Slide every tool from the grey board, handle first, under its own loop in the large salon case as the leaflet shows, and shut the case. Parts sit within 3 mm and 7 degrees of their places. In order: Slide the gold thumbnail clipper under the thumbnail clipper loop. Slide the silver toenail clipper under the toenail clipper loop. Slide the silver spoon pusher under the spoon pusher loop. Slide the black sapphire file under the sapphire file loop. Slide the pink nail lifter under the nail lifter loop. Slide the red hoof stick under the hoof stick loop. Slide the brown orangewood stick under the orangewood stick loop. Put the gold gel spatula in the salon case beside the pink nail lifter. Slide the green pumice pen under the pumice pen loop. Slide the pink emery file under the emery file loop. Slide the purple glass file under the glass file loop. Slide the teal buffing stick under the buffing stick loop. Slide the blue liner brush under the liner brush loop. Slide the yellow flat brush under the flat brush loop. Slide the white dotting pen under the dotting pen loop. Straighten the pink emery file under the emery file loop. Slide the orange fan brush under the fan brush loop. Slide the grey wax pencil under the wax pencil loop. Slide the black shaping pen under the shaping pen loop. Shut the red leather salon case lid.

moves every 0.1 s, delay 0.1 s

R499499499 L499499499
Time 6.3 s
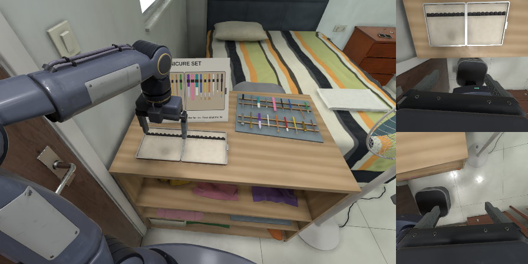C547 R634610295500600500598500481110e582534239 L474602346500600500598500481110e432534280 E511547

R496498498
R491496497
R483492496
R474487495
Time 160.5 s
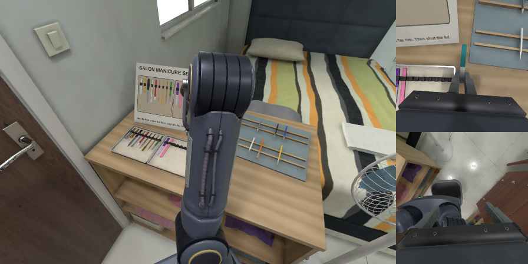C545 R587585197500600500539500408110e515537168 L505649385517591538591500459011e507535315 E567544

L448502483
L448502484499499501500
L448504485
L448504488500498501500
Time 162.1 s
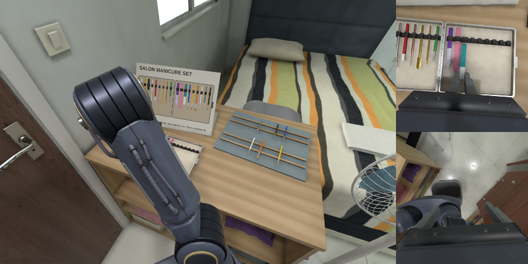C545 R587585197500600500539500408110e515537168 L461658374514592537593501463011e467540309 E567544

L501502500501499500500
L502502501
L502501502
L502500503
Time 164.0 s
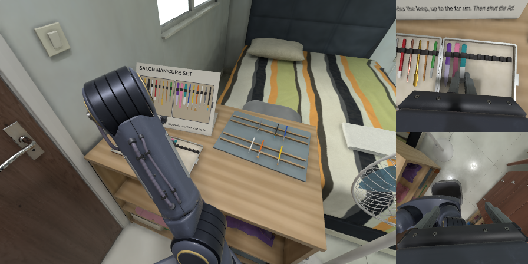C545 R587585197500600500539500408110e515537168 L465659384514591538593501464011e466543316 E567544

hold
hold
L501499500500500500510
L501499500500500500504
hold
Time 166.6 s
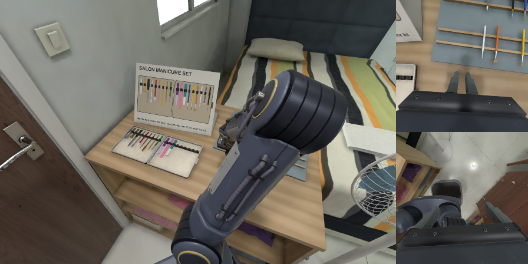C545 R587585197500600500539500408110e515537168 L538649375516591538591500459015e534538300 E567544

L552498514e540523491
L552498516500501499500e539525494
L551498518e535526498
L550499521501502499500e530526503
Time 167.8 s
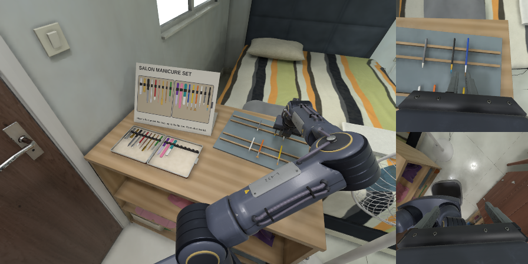C545 R586585197500600500539500408110e514537168 L598650402519590538590500456015e570572307 E567544

L509500512
L504500506
hold
hold
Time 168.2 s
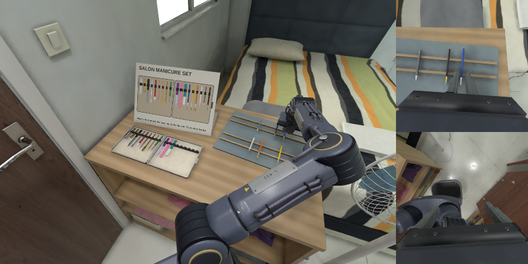C545 R586585197500600500539500408110e514537168 L603650408519590539589500455015e571577312 E567544

hold
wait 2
L498498500
hold
hold
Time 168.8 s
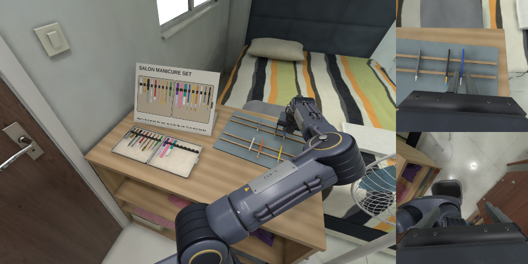C545 R586585197500600500539500408110e514537168 L602650408520590539589500455015e571577312 E567544

hold
L501505502
L501511504
L501514504
L501512503
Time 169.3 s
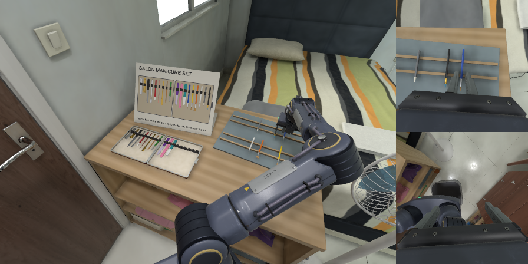C545 R586585197500600500539500408110e514537168 L603652409519590539589500455015e571578314 E567544

L500509501
L500506500
hold
hold
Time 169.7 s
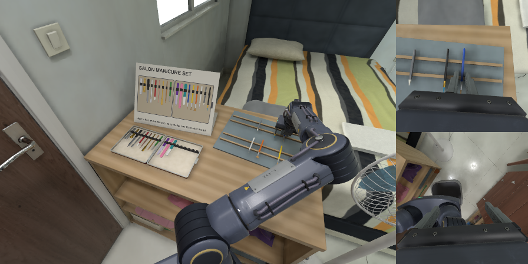C545 R586585197500600500539500408110e514537168 L603657410519590539589500455015e571581315 E567544

L499499499
hold
L499499500500500500485
hold
hold
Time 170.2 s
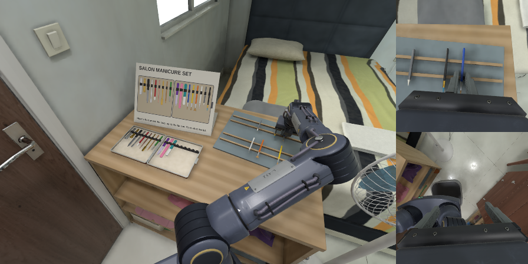C545 R586585197500600500539500408110e514537168 L603657410519590539589500455015e571581315 E567544

hold
hold
hold
L500498499
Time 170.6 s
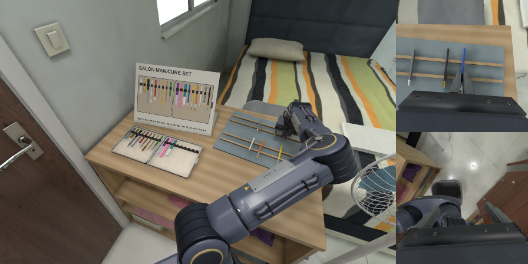C545 R586585197500600500539500408110e514537168 L603657410519590539589500455005e571581315 E567544

L500493499
L498488499
L488487497
L477489494e495485493
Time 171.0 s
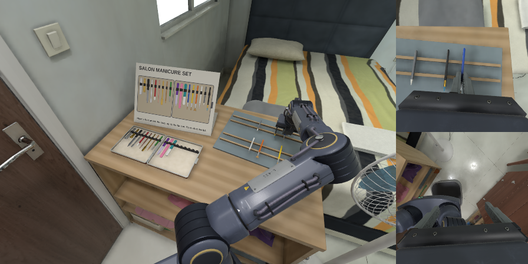C545 R586585197500600500539500408110e514537168 L603654410520590539589500455005e571580315 E567544

L464491491499499500500e492479491
L456493488e488474491
L449494487499499501500e484471493
L447496486499499501500e481472495
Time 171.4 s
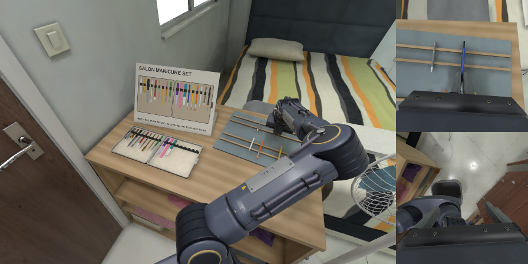C545 R586585197500600500539500408110e514537168 L588651406520590539590500456005e567571311 E567544

L445496486e478471497
L446497486499498500500e477473499
L446497486e476474501
L445498486499498501500e473475503
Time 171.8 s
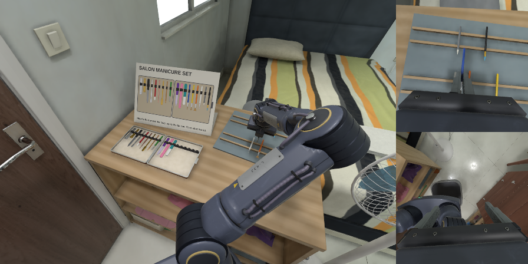C545 R587585197500600500539500408110e514537168 L566650400518591538591499458005e558559310 E567544

L445498486e470477504
L446499487e469479505
L447499487499499501500
L445499486
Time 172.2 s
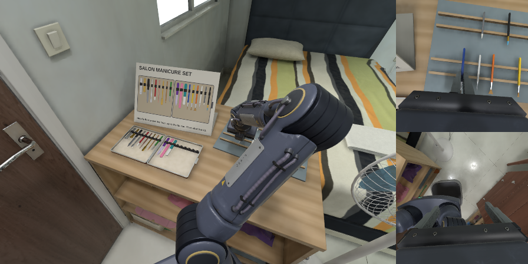C545 R587585197500600500539500408110e515537168 L544649395517591538591500459005e546549312 E567544

L445499486
L446500486499498500500e463485506
L446500486e466488505
L446501486e464489505
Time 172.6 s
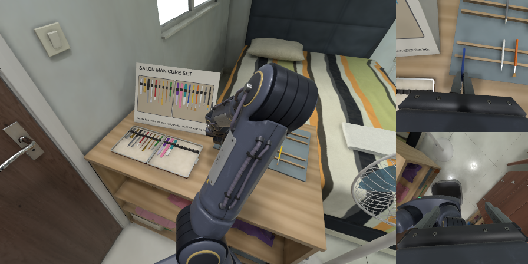C545 R587585197500600500539500408110e515537168 L522649389516592537592500460005e531541314 E567544

L447501486500499501500
L447501486499499501500
L445501486499498501500
L446502486e465497504
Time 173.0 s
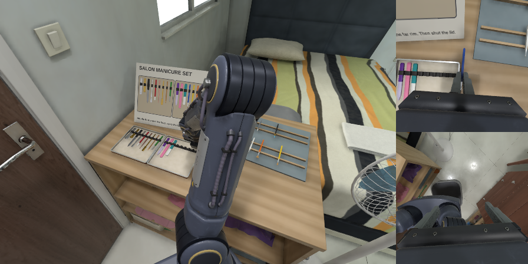C545 R587585197500600500539500408110e515537168 L500650383515592536592500461005e515537316 E567544

L447504486e466499504
L447504487499499500500e471501506
L452505488e485505512
L458506490500499501500e498509520
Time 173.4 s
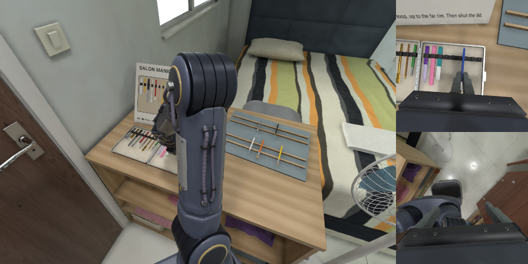C545 R587585197500600500539500408110e515537168 L479651378515592536593499463005e500536317 E567544

L468508491500499501500
L478509494
L488511497
L496512499
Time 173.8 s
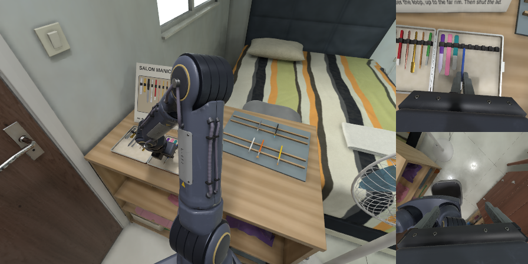C545 R587585197500600500539500408110e515537168 L467655375514592536593500463005e500540326 E567544

L500508499
hold
hold
hold
hold
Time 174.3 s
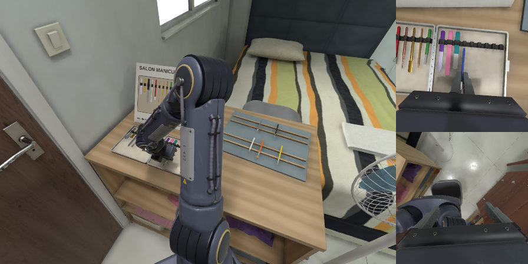C545 R587585197500600500539500408110e515537168 L467658375514592536593500464005e501543330 E567544

hold
L500500500
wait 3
L501501500500499500500
L501503500
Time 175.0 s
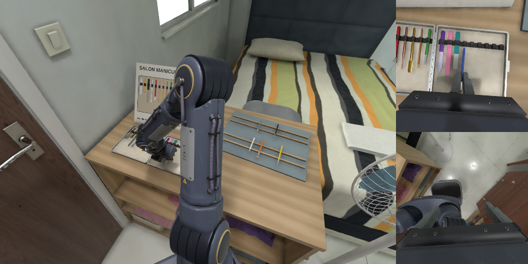C545 R587585197500600500539500408110e515537168 L467658375514592536593500464005e501543330 E567544

L501502501
L501500501
L502499503
L503500505
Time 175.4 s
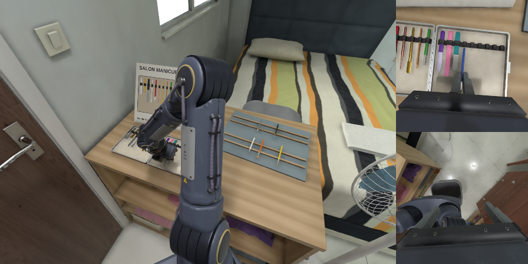C545 R587585197500600500539500408110e515537168 L467659376514592536593500464005e502543331 E567544

L504500508
L505499511
L506499514
L506499515
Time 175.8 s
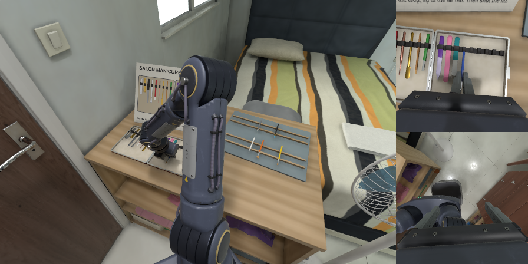C545 R587585197500600500539500408110e515537168 L469659379514592536593500464005e503544332 E567544

L506499514
L505499511
L503499506
hold
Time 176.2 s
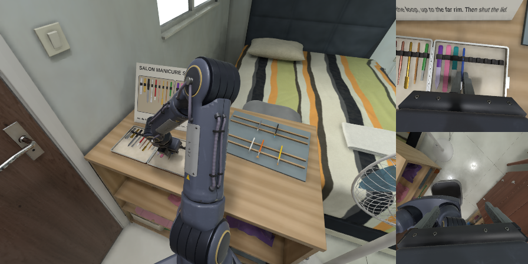C545 R587585197500600500539500408110e515537168 L471659385513592536593500464005e506546335 E567544

hold
hold
hold
hold
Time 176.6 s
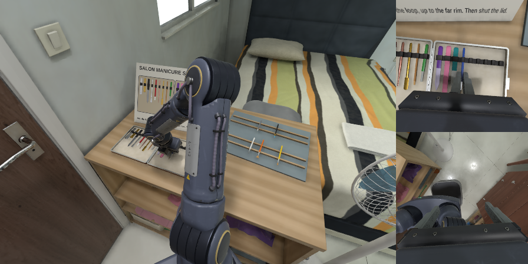C545 R587585197500600500539500408110e515537168 L471659385514592536593500464005e506546335 E567544

hold
hold
hold
hold
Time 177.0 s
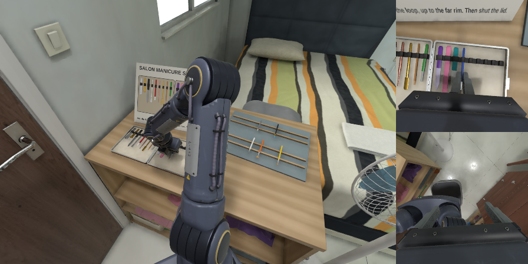C545 R587585197500600500539500408110e515537168 L471659385514592536593500464005e506546335 E567544

hold
hold
hold
hold
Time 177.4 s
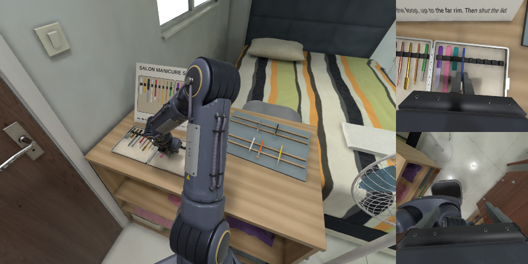C545 R587585197500600500539500408110e515537168 L471659385514592536593500464005e506546335 E567544

hold
hold
hold
L500499499500500500510
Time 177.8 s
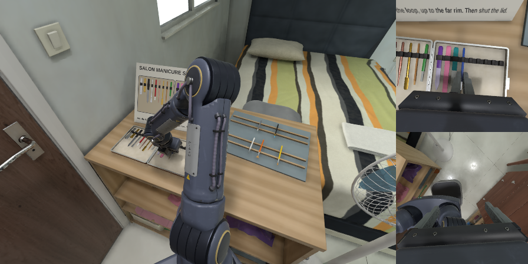C545 R587585197500600500539500408110e515537168 L471659385514592536593500464005e506546335 E567544

L500499499500500500505
hold
hold
hold
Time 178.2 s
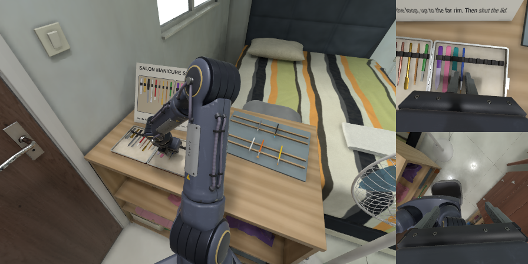C545 R587585197500600500539500408110e515537168 L471659385514592536593500464015e506546335 E567544

hold
L500499500
L500496500
L500491500
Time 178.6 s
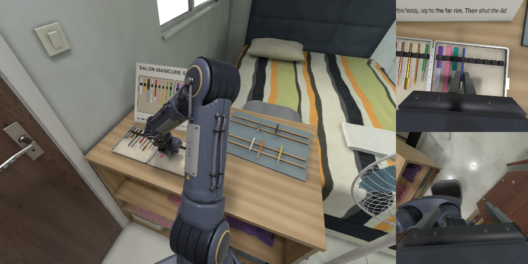C545 R587585197500600500539500408110e515537168 L471659385514592536593500464010e506546335 E567544

L506487498
L516486497
L529487496e504485474
L541489495499501501500
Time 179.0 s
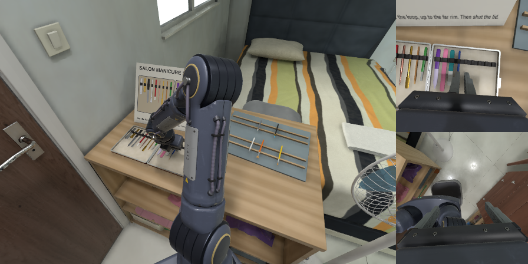C545 R587585197500600500539500408110e515537168 L475654384514592536593500464010e505542329 E567544

L550491494
L554493493498502500500e521491477
L555495493e534497482
L555495494499502501500e541501483
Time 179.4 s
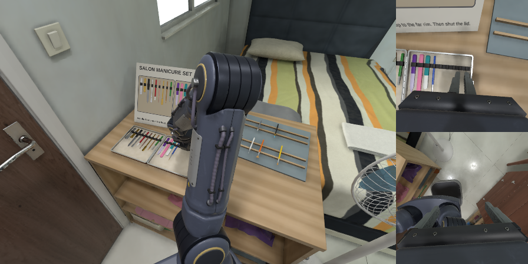C545 R587585197500600500539500408110e515537168 L495651382513593534593500463010e510537318 E567544

L556496494e542503481
L555496494499502500500
L555497494
L555497494499502500500
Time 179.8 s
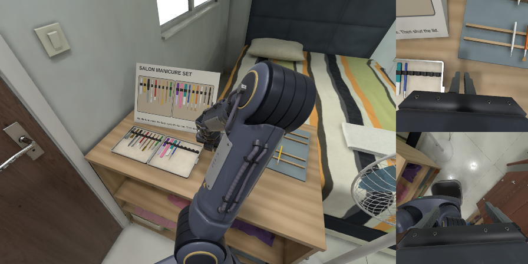C545 R587585197500600500539500408110e515537168 L518649380513594532592501461010e527538311 E567544

L555498494499502500500
L556499494498502500500e539516477
L556499494e538519477
L556499494499502500500
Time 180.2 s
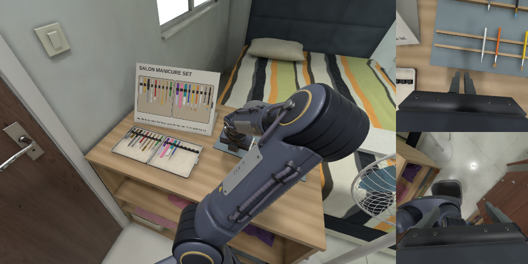C545 R587585197500600500539500408110e515537168 L540649378513594530591500459010e543543302 E567544

L554499494499502500500
L554499495
L555500495499501500500e527522484
L555501495499502500500e526523487
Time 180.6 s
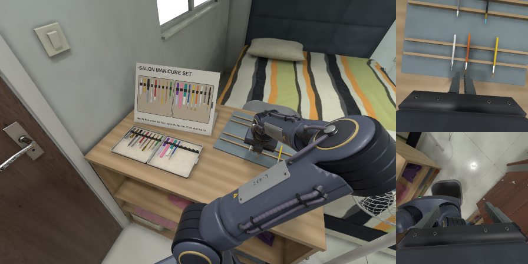C545 R587585197500600500539500408110e515537168 L563649376513595529591500458010e555551293 E567544

L549502497499502500500e521521492
L541502498499501500500
L528503500
L517503501
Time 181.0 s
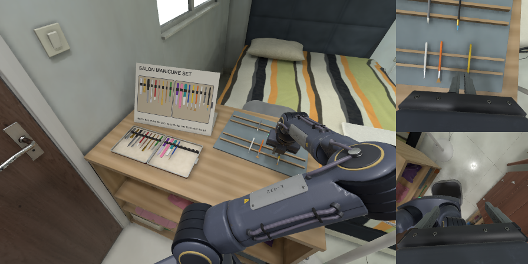C545 R587585197500600500539500408110e514537168 L582650375512595527590501456010e564560289 E567544

L508502501500501499500
L503500500
hold
hold
hold
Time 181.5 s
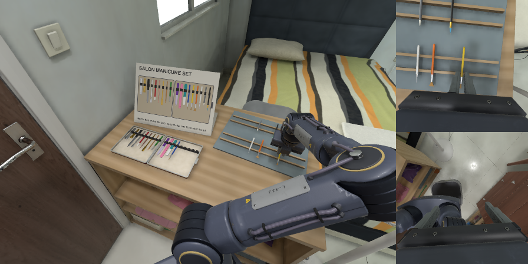C545 R587585197500600500539500408110e514537168 L586651375513595527589500455010e566562289 E567544

hold
hold
L498499501
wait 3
L500505500500500500507
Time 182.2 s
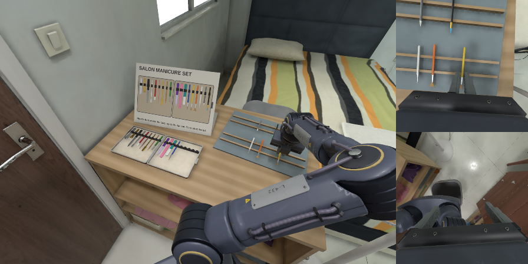C545 R587585197500600500539500408110e514537168 L586651376513595527589500455010e566562290 E567544

L501511501
L501514501
L501511501
L500508501
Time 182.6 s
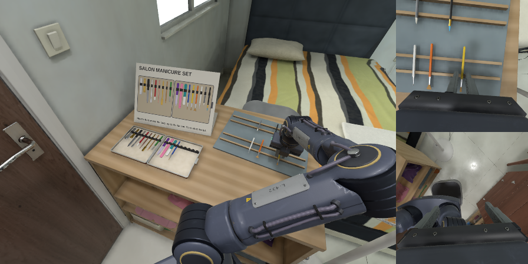C545 R587585197500600500539500408110e514537168 L586655376513595527589500455017e567563291 E567544

L499506500
L499503500
hold
hold
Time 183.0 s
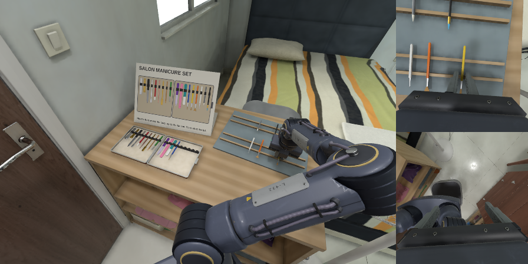C545 R587585197500600500539500408110e514537168 L586657376513595527589500455017e568564292 E567544

L499500500500500500483
hold
hold
L500499499
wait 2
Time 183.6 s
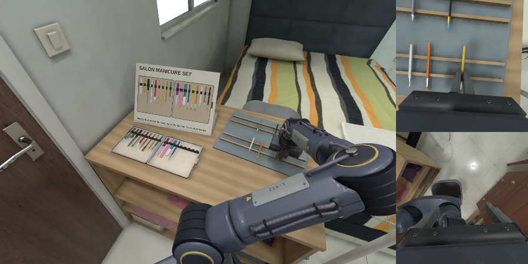C545 R587585197500600500539500408110e514537168 L586657376513595527589500455005e568564292 E567544

L499498500
L499493500e501501498
L497488500
L489487499
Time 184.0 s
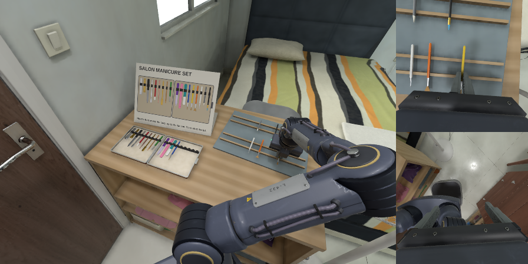C545 R587585197500600500539500408110e514537168 L586656376513595527589500455005e568564292 E567544

L478489499499499500500
L465491499
L455493499e483481504
L448495498500499500500
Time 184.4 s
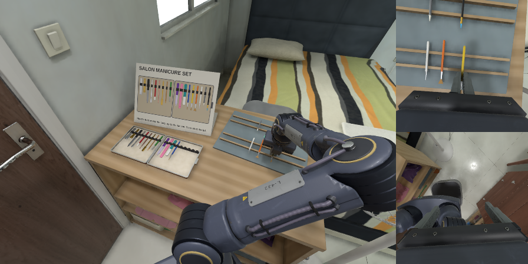C545 R586585197500600500539500408110e514537168 L576652376513596526590500456005e564559292 E567544

L446496499500498501500
L445496498
L445497498e476482512
L444498498500499500500e475483514
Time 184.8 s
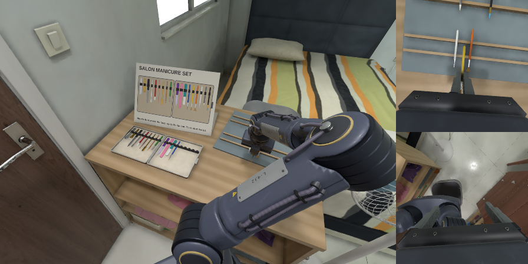C545 R587585197500600500539500408110e514537168 L554650375512596526590500457005e554550295 E567544

L446499499500498500500
L445499499
L446500498499498501500
L446500498
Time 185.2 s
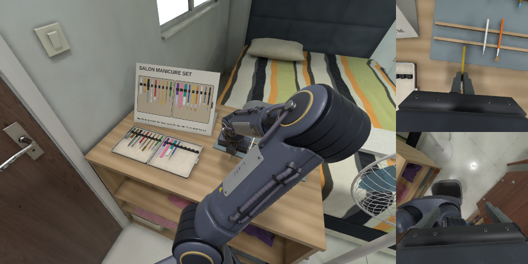C545 R587585197500600500539500408110e515537168 L532650375512596526591500459005e543543302 E567544

L446500498e470490517
L446501498500499500500e468492517
L447502498500498500500
L446502499
